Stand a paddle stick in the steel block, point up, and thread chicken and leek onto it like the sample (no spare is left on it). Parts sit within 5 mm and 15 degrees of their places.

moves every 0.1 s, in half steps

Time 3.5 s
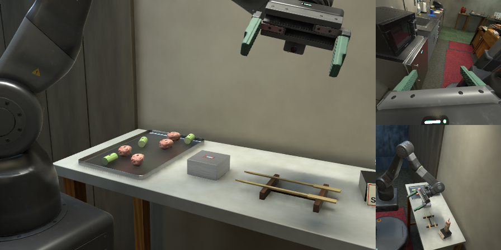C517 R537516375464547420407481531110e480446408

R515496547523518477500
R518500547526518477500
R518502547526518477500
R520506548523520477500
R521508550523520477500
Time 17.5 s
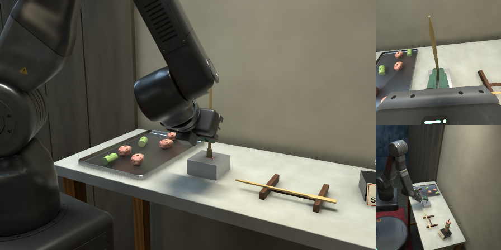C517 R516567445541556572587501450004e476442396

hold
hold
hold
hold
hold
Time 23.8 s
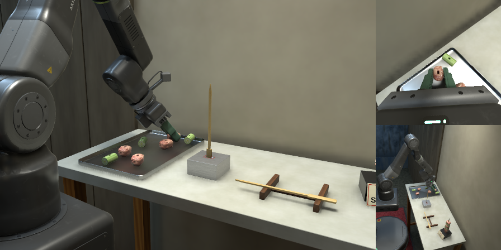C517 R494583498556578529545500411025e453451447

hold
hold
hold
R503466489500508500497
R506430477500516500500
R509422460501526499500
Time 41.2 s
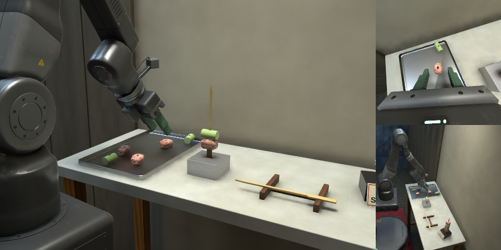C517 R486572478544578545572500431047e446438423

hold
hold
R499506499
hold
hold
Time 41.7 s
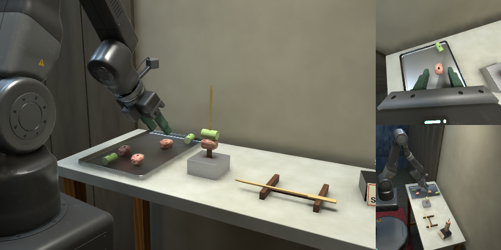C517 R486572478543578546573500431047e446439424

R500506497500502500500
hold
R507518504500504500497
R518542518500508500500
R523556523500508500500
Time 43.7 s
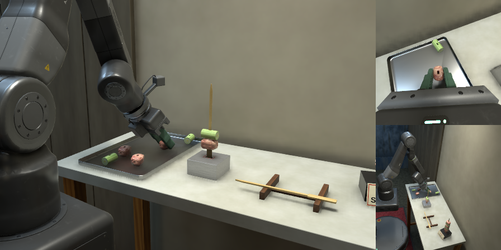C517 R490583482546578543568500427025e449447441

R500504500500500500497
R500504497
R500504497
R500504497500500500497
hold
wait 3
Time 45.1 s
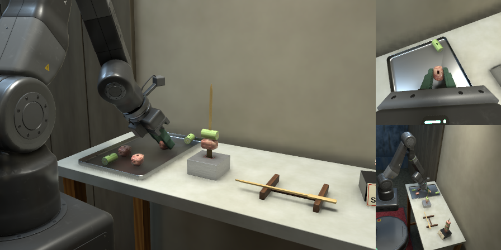C517 R490583482546578543568500427025e449447441

R500488497
R501472496500502500500
R504466493500508500500
R506468492500514500500
R509466486500522500500
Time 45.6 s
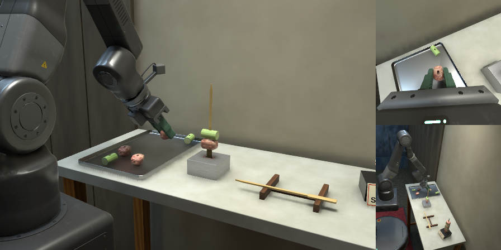C517 R491575480550578539562499422025e449442431

R511462480501528501500
R516460473501532501500
R518460468500534500500
R517458466500536500500
R518458465500536500500
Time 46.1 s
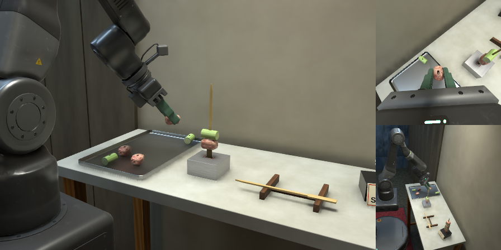C517 R495563473559578522535500406025e445437418

R518458465500536500500
R518458465500538500500
R518458465500538500500
R517458466500536500500
R517458466500536500500
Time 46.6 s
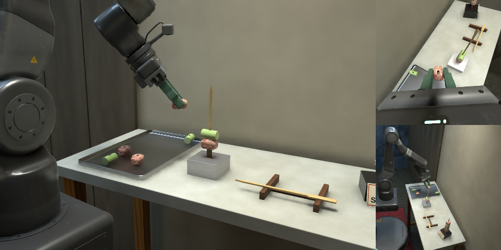C517 R500551463563578502502500400025e441434408

R517456466500536500500
R516458465499536499500
R516456465499536499500
R516456465500538500500
R517458466500536500500
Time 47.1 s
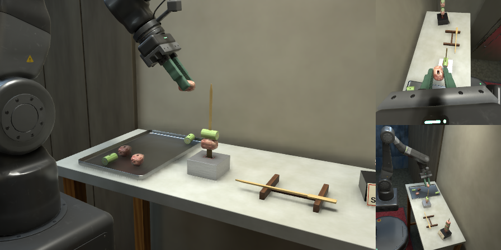C517 R504539454560578481469500405025e438433402

R514464472500532500500
R511470475500528500500
R507478482499520499500
R506486489499512499500
R503494494500506500500
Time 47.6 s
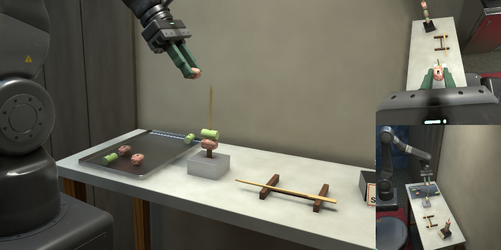C517 R506532449555578469451500413025e438433400

hold
hold
R500502500
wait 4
R499500501
hold
hold
hold
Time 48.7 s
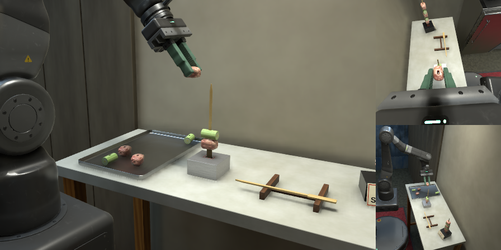C517 R506532449555578469451500413025e438433400

R525502486
R550504473
R551510472
R535516482
R518522490
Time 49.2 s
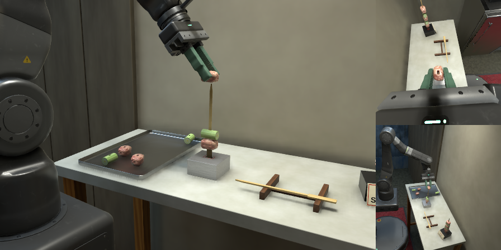C517 R516534444555578469451500413025e440433401

R506528497
R500544500
R499560499
R497568497
R499566499
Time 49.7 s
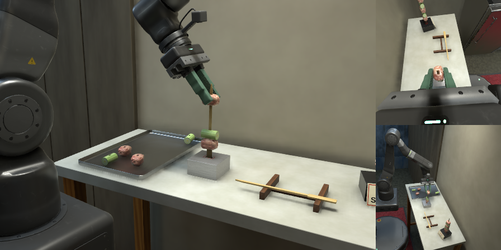C517 R516547444555578469451500413025e447435407

R499566499
R499564499
R497550497
R499530499
R500514500500500500500
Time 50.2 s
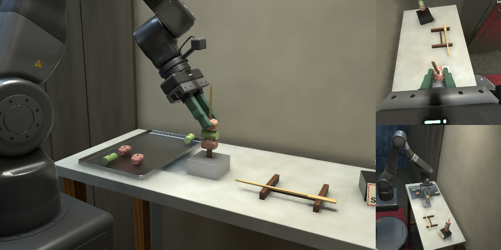C517 R516560443555578469451500413025e454438416

hold
hold
R499502499500500500519
hold
hold
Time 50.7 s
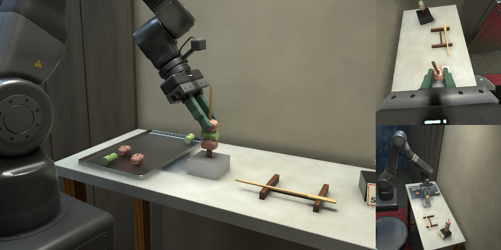C517 R516560443555578469451500413030e455438416

hold
hold
hold
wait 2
R473490518503488497500
R452478537503474494500
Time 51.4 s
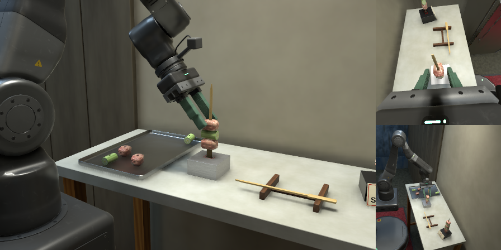C517 R513558446558577473456502410044e453438415

R455478537503466492500
R476492530501464493500
R487500527501464493500
R490504530501464493500
R491506531500462494500
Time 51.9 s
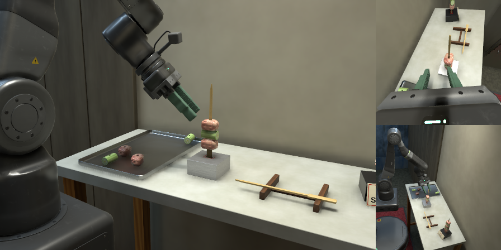C517 R507556453567573493484505401044e445435411

R493510533499462496500
R496512533500464497500
R497516534500464497500
R498518533499464496500
R498518535497464497500
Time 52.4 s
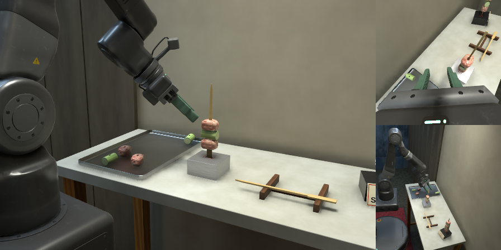C517 R506559462569571516519504402044e445436413

R498518535497462500500
R497518534499462499500
R496520533499464499500
R496520535499464501497
R496520535499462501500
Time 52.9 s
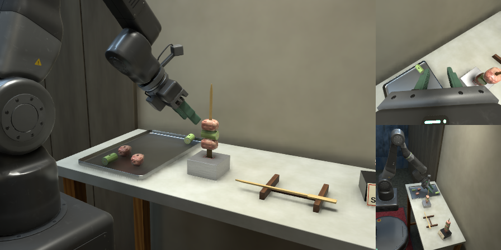C517 R506563473558572538554501416044e448437416

R496520535497462500500
R494522534496464501500
R496522533497464503500
R494522531497464503500
R493524533497464503500
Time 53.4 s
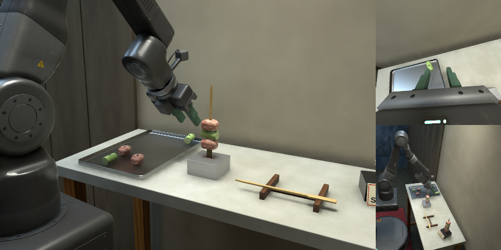C517 R504567482541574553579500439041e454439421

R491524531494464503500
R491524528494464503500
R491520525494468503500
R496518518496474501500
R496514516499480501500
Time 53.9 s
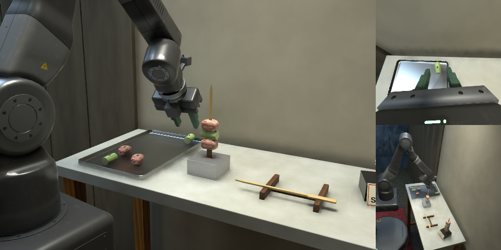C517 R503572489523577559593499464041e459442427

R496510510499486501500
R499506504
R499504501500498500500
hold
hold
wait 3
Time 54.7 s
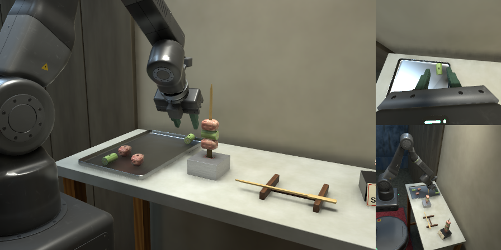C517 R502572491520578560595500468041e460443428

R499504496
hold
hold
hold
R506528514500500500497
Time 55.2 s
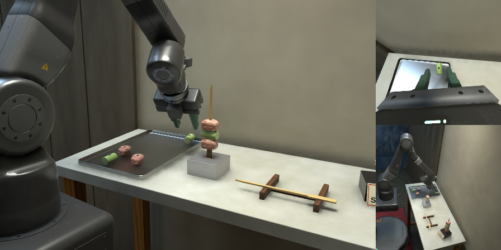C517 R502573491520578560595500468041e460443428

R514552528
R513558524500502500500
R503544508
R500524500500500500497
hold
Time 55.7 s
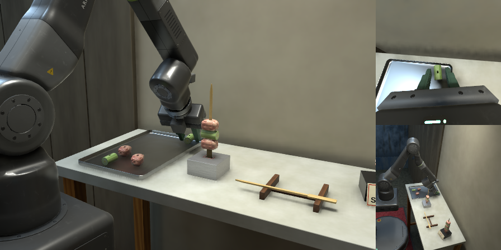C517 R505583495520578559595500468035e469450436

R499504499500500500497
hold
R499504499500500500497
hold
R499504499500500500497
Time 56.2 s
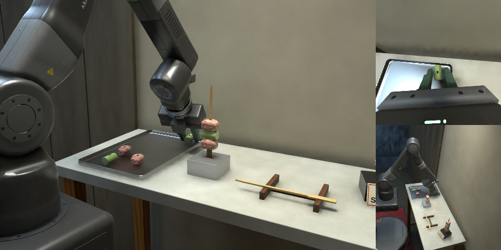C517 R505583495520578559595500467026e469450436

hold
R497504497501500499497
hold
R499502499500500500497
hold
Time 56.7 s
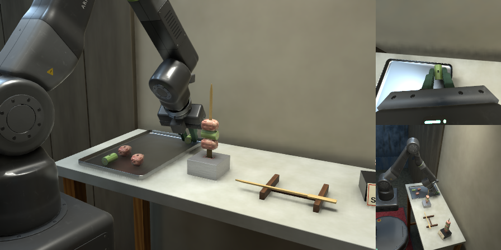C517 R504583495521578559595500468020e469450436

R499504499500500500497
hold
R499504499500500500497
hold
hold
R499504499500500500497
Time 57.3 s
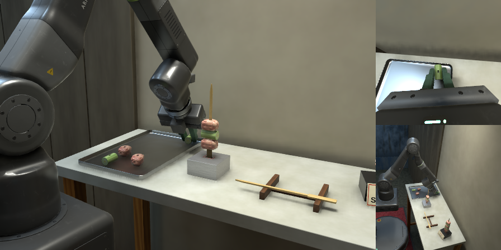C517 R504583495521578559595500467019e469450436

hold
hold
R501470493504510496500
R503438486507520490500
R503436477506528489500
R504454473504534490500
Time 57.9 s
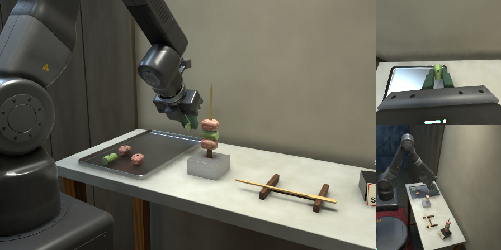C517 R506572492535574557588495453019e461444429

R506462469503536492500
R504468465501538493500
R503472460501538496500
R503472460501538496500
R503470460501538496500
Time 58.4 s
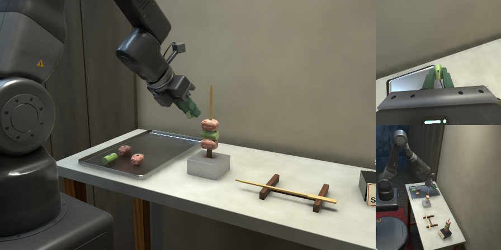C517 R507562483556571543566492425019e451438420

R503470460501538496500
R503468460503536497500
R503468463501536499500
R503468463503538500500
R503468463503538500500
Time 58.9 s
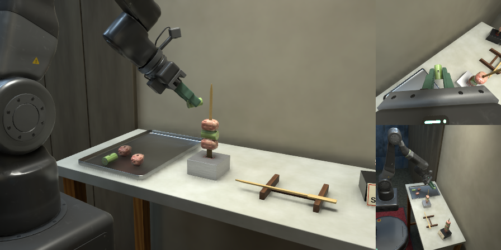C517 R508553473568569524540493409019e444435412

R502470462503538500500
R500470463504538501500
R499470465504538501500
R499470465503538503500
R500472466504538504500
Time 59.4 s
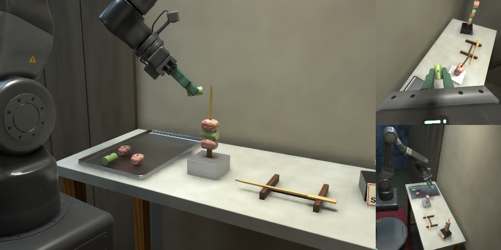C517 R508544463571570500502497400019e440434406

R500472466504538504500
R499472465503536506500
R497474466503536506500
R499474467504538507500
R497476469504536507500
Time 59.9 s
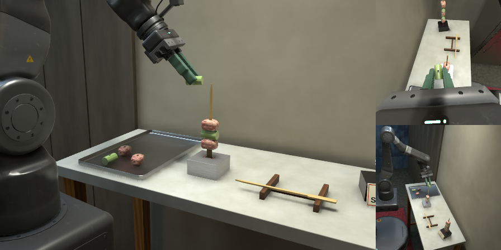C517 R507536454563575479468500405019e438433402

R496480473504532507500
R496484476501528507500
R499488484501520504500
R499492490500512503500
hold
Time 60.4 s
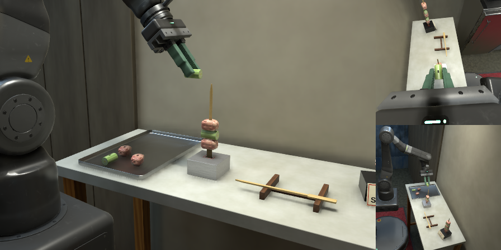C517 R506532449555578469451500413019e438433400

R500500497500502500500
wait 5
R501502501
hold
hold
hold
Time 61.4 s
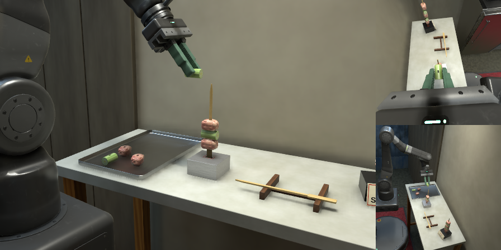C517 R507532449555578469451500413019e438433400

R525502486
R550504476
R548510475
R533516485
R517522492
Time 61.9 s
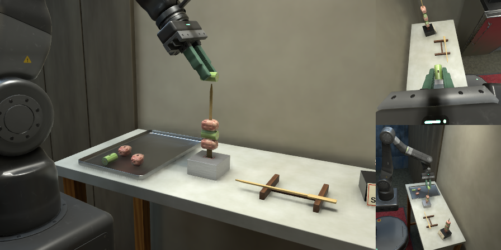C517 R516533445555578469451500413019e440433401

R504528496
R497546497
R496564496
R496572496
R496570496
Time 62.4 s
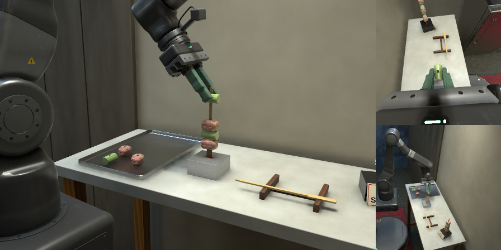C517 R516544444555578469451500413019e447435408

R497552497
R499532499
R499514499
R499506499
hold
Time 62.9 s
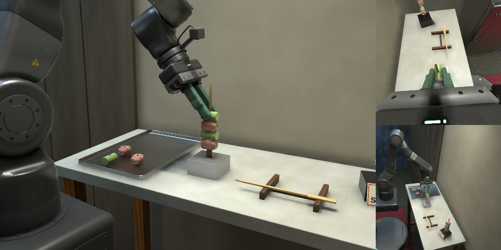C517 R516554443555578469451500413019e451436412

hold
R500502500500500500519
hold
hold
hold
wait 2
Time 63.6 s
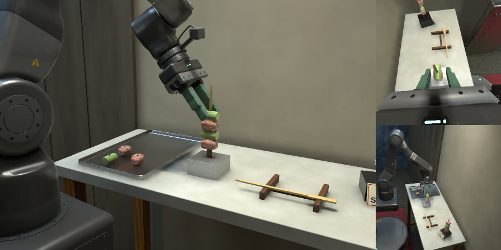C517 R516554443555578469451500413038e451436412

hold
hold
R465488518500500500507
R429478537500498500509
R411496535500492500500
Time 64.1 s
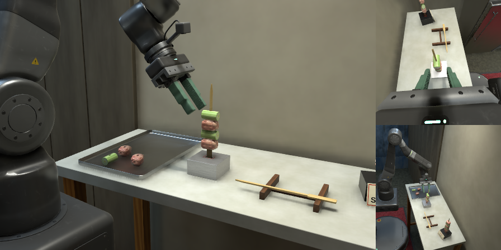C517 R506551448556577470452500412047e447436411

R411524524500488500509
R411546515500488500500
R414556510500488500503
R418562508500486503500
R418560508500486503503
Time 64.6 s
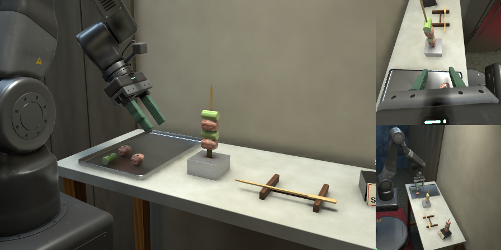C517 R483564452559578477463500407056e442437419

R428554507500488500500
R439546507500492500500
R455534503500494503500
R470522501
R486512500501498501500
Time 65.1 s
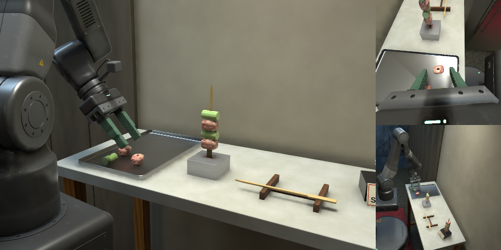C517 R470572453560578480469500405056e439440430

R496506501
hold
hold
R516526496500494500497
R530550493500488500500
R524556493
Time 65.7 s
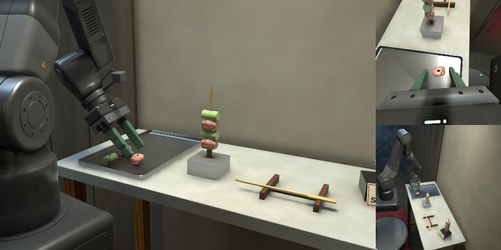C517 R474579452561578484474500403053e441443436

R510544496500496500497
R501524499
R500510500500500500497
hold
R500502500500500500497
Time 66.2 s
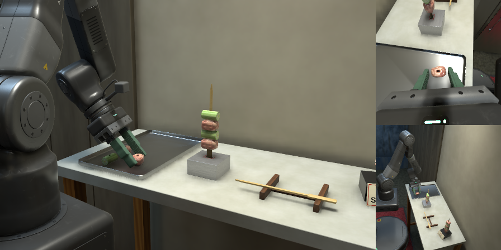C517 R474583452561578484475500403044e443447443

hold
R500502500500500500497
hold
R499502499500500500497
hold
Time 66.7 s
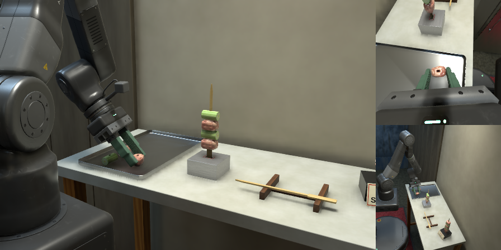C517 R474583452561578484475500403038e443447443

R501502499500500500497
hold
R500502500500500500497
hold
R500502500500500500497
R501502499500500500497
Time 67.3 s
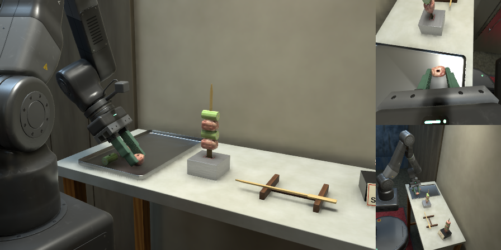C517 R475583452561578484475500403034e443447443

hold
R499502499500500500497
hold
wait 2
R504474501513492499500
R508446503523484497500
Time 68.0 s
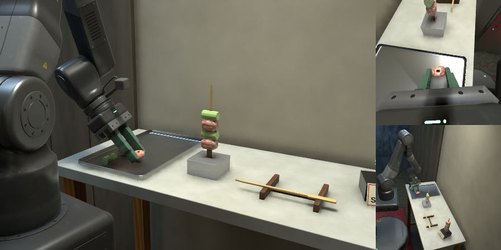C517 R475579453562578491479505402034e442445439

R513444499524476499500
R518458499520470500500
R524462496520468500500
R530462493520468497500
R535460490520468494500
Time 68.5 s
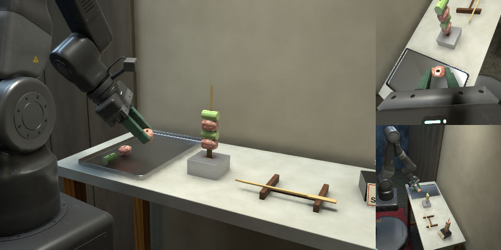C517 R480568452561577520503523403034e438434411

R540458489518468493500
R540454486516468493500
R541454485513466490500
R544452485510466487500
R542456483503466486500
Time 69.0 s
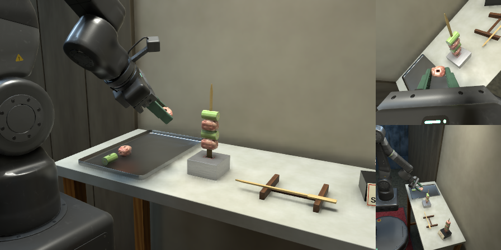C517 R492553448555567550538534414034e428432388

R537464483499472487500
R530474487496476490500
R527478490494478491500
R530474487490476490500
R534470483489472489500
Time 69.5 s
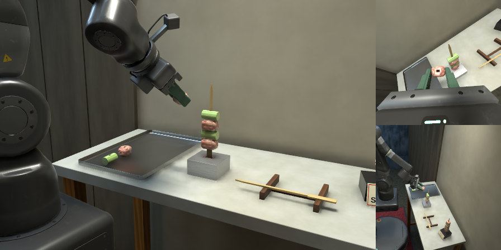C517 R500544444547566559560524424034e420433383

R535470482484470490500
R535470482482470490500
R531470483480470491500
R528472483479470493500
R524476485479474496500
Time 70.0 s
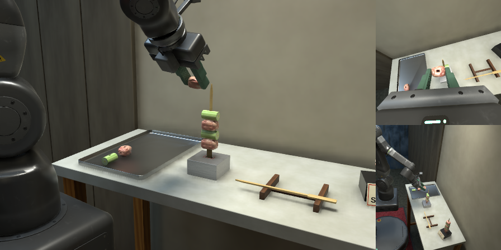C517 R508535439536573558581507441034e418433384

R521480487482478496500
R514486492486484497500
R511492494492490497500
R506496497496494499500
hold
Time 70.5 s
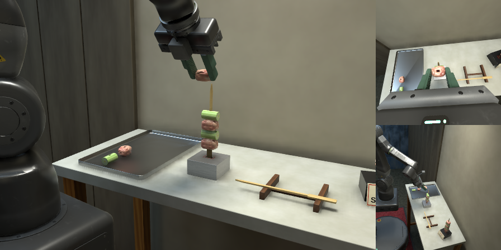C517 R511531438531578555587500451034e420433385

hold
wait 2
R514504523
R525506543
R523512540
R513518521
